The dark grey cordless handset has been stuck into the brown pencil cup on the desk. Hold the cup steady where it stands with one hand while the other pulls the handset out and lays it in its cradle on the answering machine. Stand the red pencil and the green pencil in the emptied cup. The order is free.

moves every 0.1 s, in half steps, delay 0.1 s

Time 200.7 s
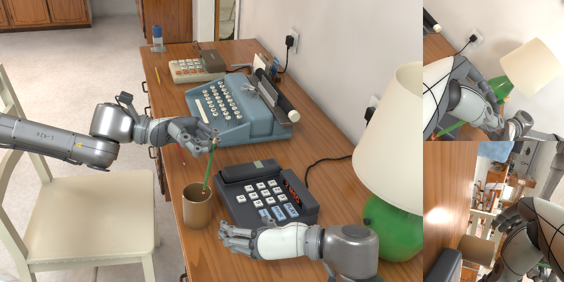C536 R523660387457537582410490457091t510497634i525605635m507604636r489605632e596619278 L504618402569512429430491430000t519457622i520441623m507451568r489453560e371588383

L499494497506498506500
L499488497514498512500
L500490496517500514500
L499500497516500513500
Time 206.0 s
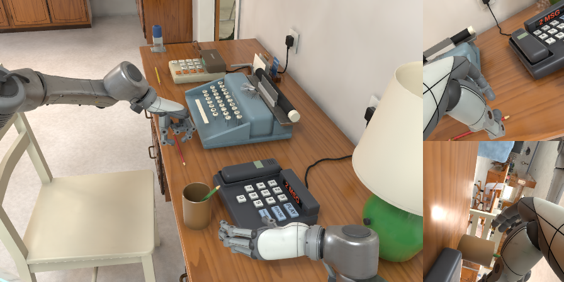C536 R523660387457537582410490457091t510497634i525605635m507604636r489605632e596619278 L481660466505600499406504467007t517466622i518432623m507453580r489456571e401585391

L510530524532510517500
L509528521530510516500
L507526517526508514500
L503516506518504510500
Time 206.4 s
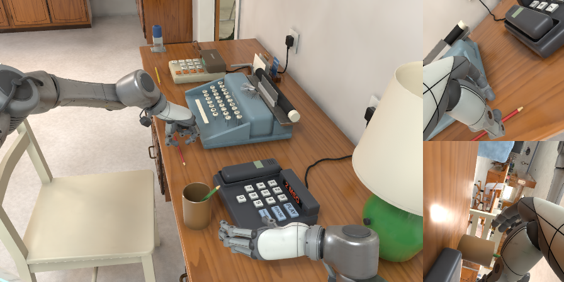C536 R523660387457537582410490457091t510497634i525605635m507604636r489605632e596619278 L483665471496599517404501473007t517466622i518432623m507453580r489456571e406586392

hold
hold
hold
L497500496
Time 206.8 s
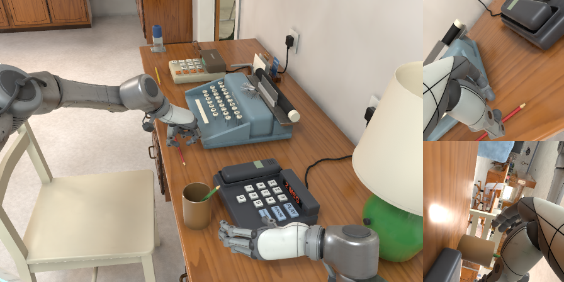C536 R523660387457537582410490457091t510497634i525605635m507604636r489605632e596619278 L483665472494598520404500473007t517466622i518432623m507453580r489456571e407585392

L497510496
L497526496
L497540496
L496544495
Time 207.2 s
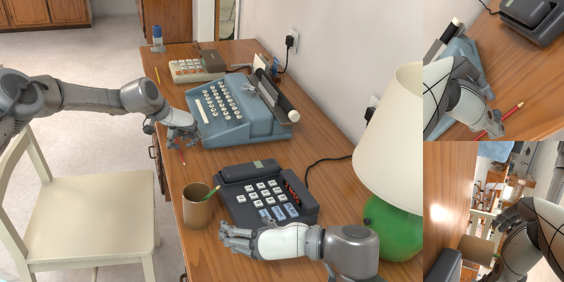C536 R523660387457537582410490457091t510497634i525605635m507604636r489605632e596619278 L483670472494598520404500473007t517466622i518432623m507453580r489456571e407589392

L496540495
L497534494
L497528494
L498522495
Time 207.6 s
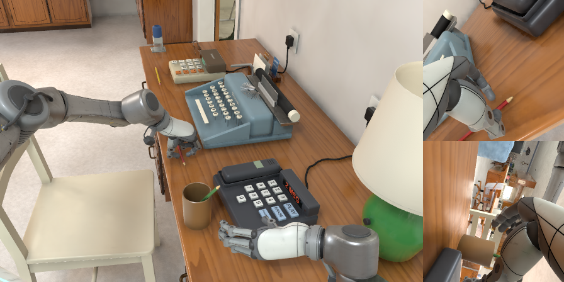C536 R523660387457537582410490457091t510497634i525605635m507604636r489605632e596619278 L482678472494598520404500473007t517466622i518432623m507453580r489456571e408594393

L498514495
hold
hold
Lt501496500i500503501
Lt501495500i500504501
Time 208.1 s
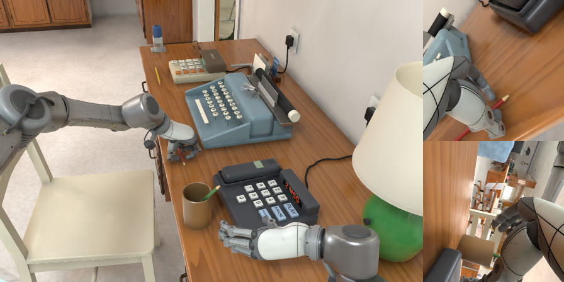C536 R523660387457537582410490457091t510497634i525605635m507604636r489605632e596619278 L483679472495598520404500473007t517465622i518432623m507453580r489456571e408596393

Lt501495500
Lt501495500i501505500
Lt501495500i501505500
Lt501495500i501505500
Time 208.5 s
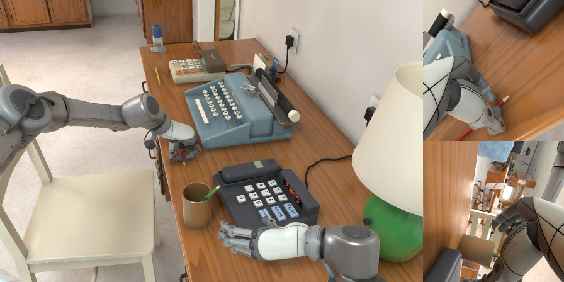C536 R523660387457537582410490457091t510497634i525605635m507604636r489605632e596619278 L483679472495598520404500473000t518460622i519436624m507453580r489456571e408596393

Lt501495500i500505500
Lt500499500i500505500
Lt500498499i500502499
Lt501494497i501504497m500500498r500500498
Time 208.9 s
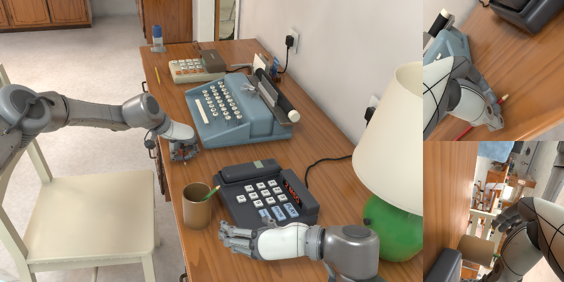C536 R523660387457537582410490457091t510497634i525605635m507604636r489605632e596619278 L483679472495598520404500473000t518457623i519440624m507453580r489456571e408596393

Lt501494497m500500496r500500497
Lt501493497i501506497r500500497
Lt501492497i501507497m500500497r500500497
L499504490496500498500t501492497i501508497m500500497r500500497
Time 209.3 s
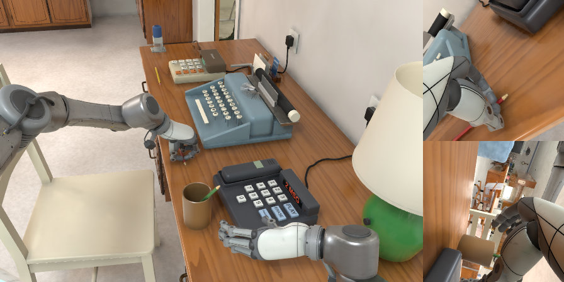C536 R523660387457537582410490457091t510497634i525605635m507604636r489605632e596619278 L483679472495598520404500473000t518457622i519439623m507453576r489456568e408596393

L500502479490500497500t501491497m500500497r500500497
L503504470484500496500e538530502
L506504464478500495500t501491497m500500497r500499497
L507504463478500495500
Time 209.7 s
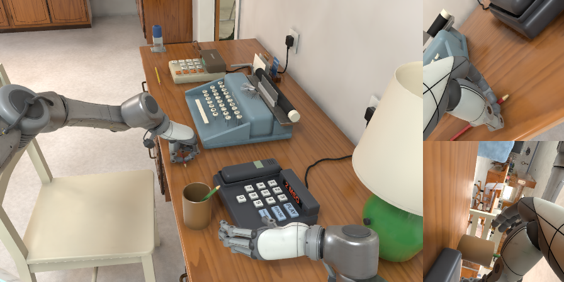C536 R523660387457537582410490457091t510497634i525605635m507604636r489605632e596619278 L483679469497599512404501473000t519456622i519439624m507453573r489456565e408595393

L504506468481500497500t501492496m500500497r500499497
L502506476488500498500t501492496m500500497
hold
Lt501492497m500499498r500499499
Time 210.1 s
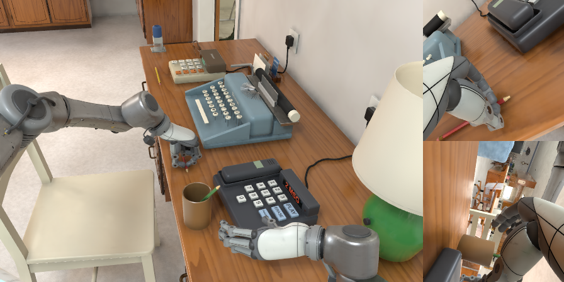C536 R523660387457537582410490457091t510497634i525605635m507604636r489605632e596619278 L485679464500600501404501473000t519456622i519439624m507453569r489455562e409596393

L498504492497500501500
hold
hold
hold
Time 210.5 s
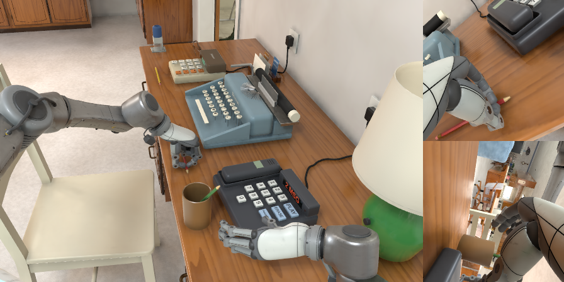C536 R523660387457537582410490457091t510497634i525605635m507604636r489605632e596619278 L485679463500600500404500473000t519456622i519439624m507452568r489454561e409596393

L497500494t500492497m500499500r500499499
Lt500492497
Lt500492497
Lt500492497
Lt500495498i501505497
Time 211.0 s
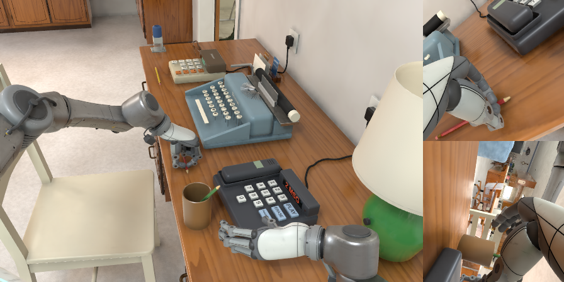C536 R523660387457537582410490457091t510497634i525605635m507604636r489605632e596619278 L485679463500600500404500473000t519456622i519439624m507451568r489453560e409596393

Lt500499500i500501500
Lt500501500i500499500
hold
Lt500502500i500498500
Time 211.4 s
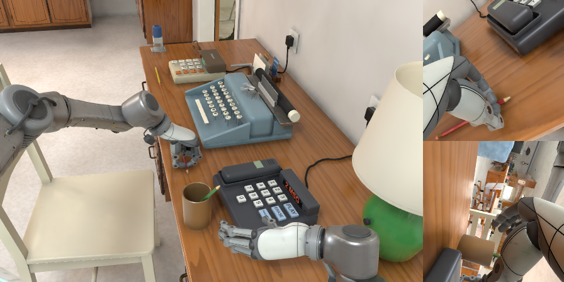C536 R523660387457537582410490457091t510497634i525605635m507604636r489605632e596619278 L485679463500600500404500473000t518457622i519439624m507451568r489453560e409596393

Lt500502500
Lt499506500i499496500m500501504r500502504
Lt499508500i499494500m500502508r500501505
Li499496500m500502508r500501506
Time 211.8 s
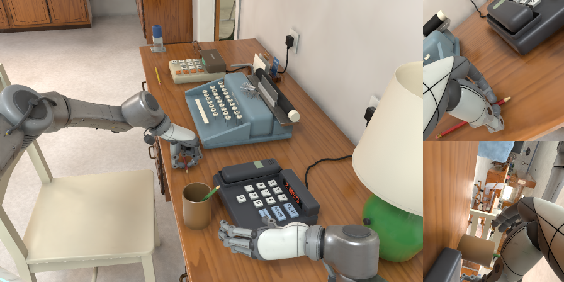C536 R523660387457537582410490457091t510497634i525605635m507604636r489605632e596619278 L485679463500600500404500473001t518461622i518436624m507452570r489454562e409596393

Li500498500m500500506r500501506
Lm500500502r500501505
Lm500500502r500502504
L497502494m499500502
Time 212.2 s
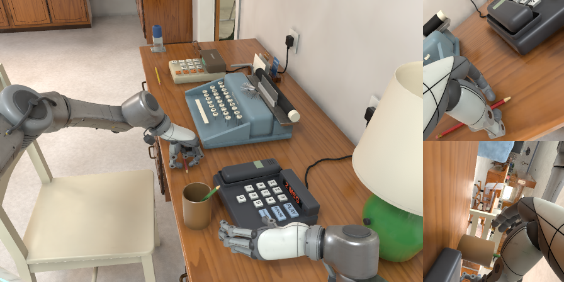C536 R523660387457537582410490457091t510497634i525605635m507604636r489605632e596619278 L485679463500600500404500473007t517466623i518432624m507453577r489456569e409596393

L497504494m499500502
L497506494m500500502r500500501
L497506494
hold
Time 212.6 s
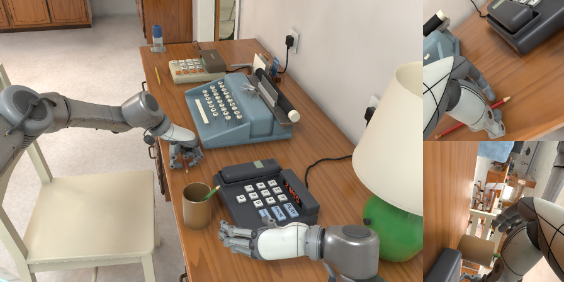C536 R523660387457537582410490457091t510497634i525605635m507604636r489605632e596619278 L485679463501600500404500473007t517466623i518433623m507453580r489457571e409596393

L497506494
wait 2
Lt501497500i500502501
Lt501495500i500504501
Lt501495500i500505500
Lt501495500i501505500
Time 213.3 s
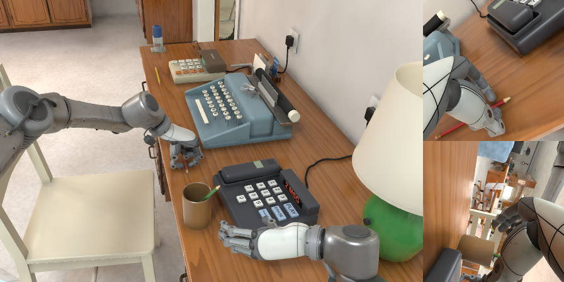C536 R523660387457537582410490457091t510497634i525605635m507604636r489605632e596619278 L485679463501600500404501473001t518462623i519436624m507453580r489457571e409596393

Lt501495500i501505500
Lt501495500
Lt501495500i500504501
Lt500499499i499500500
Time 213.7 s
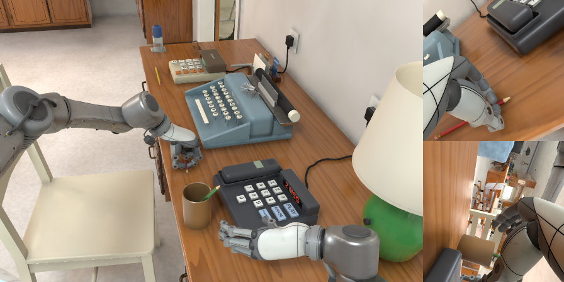C536 R523660387457537582410490457091t510497634i525605635m507604636r489605632e596619278 L485679463501600500404501473000t518457623i519440624m507453580r489457571e409596393

Lt500497498i500503498m500500499r500500499
Lt501496498i501504498m500500497r500500497
Lm500500496
Lt500496499r500500497
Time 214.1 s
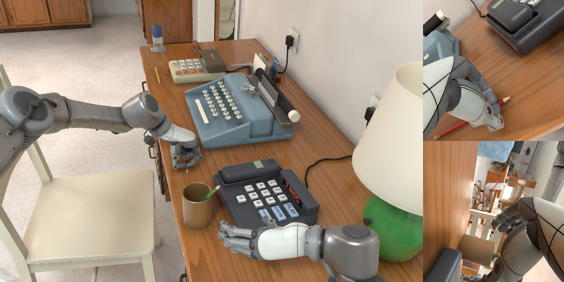C536 R523660387457537582410490457091t510497634i525605635m507604636r489605632e596619278 L485679463501600500404500473000t519456622i520440623m507453577r489457569e409596393

Lt500496499m500500497r500500497
Lm500500497
Lt500496498r500499498
L496502495
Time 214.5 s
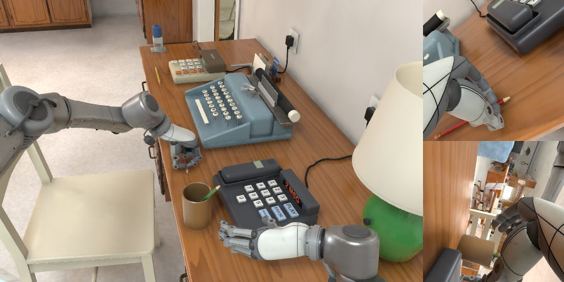C536 R523660387457537582410490457091t510497634i525605635m507604636r489605632e596619278 L485679463501600500404500473000t519456622i520440623m507453574r489456566e409596393

L496492495
L497478494t500495498i500505498m500499499r500499498
L497458494t500494498m500499498
L500442488496498498500t500493498i501507497m500499497r500499497
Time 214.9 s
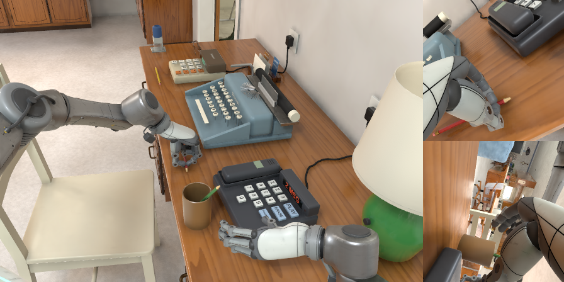C536 R523660387457537582410490457091t510497634i525605635m507604636r489605632e596619278 L485673463501600500404500473000t519456622i519440623m507452572r489455564e408593393

L505426475489494494500t500493497m500500497
L510420462481490489500t500492497m500499497r500499498
L513418452474488486500
L514424449468486483500
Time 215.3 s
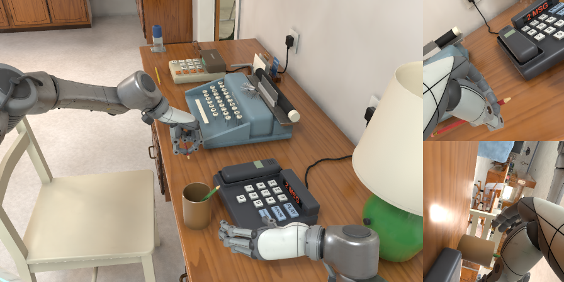C536 R523660387457537582410490457091t510497634i525605635m507604636r489605632e596619278 L488659457508599488406504467000t519456622i519440624m507451569r489454561e403582391

L514428446467486482500
L514432446468486480500
L514434446468486480500
L513438448467486482500t500492497i501508496m500500499r500500499
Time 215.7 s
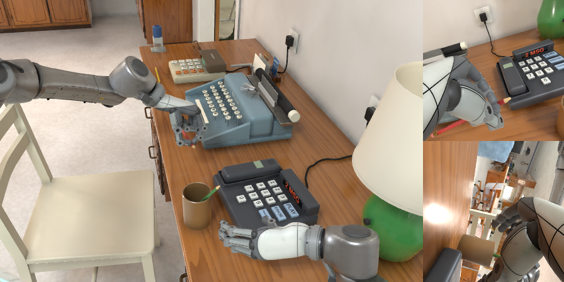C536 R523660387457537582410490457091t510497634i525605635m507604636r489605632e596619278 L491643445524592468410508456000t519456622i519440624m507451568r489454561e396576389

L513444448468488483500t500492497
L513450448469488481500t500492497
L512452449469486481500t500492497
L511456451467486482500t500492497
